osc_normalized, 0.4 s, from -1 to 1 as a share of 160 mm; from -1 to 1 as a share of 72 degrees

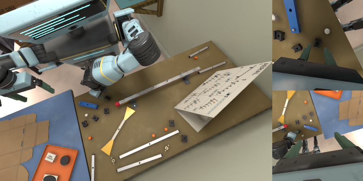R 368 -227 339, 0 0 -100, 0 -100 0, 110. L 323 -13 71, 0 0 -100, -72 70 0, 44. Base. Camera 692 155 779, -42 4 -91, 29 95 -9

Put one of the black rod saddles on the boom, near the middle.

[0.000, 0.000, 0.000, 0.000, 0.000, 0.000, -1.00, 0.008, 0.002, -0.086, 0.000, 0.000, -0.003, 0.20, 0.000, 0.000, 0.000]
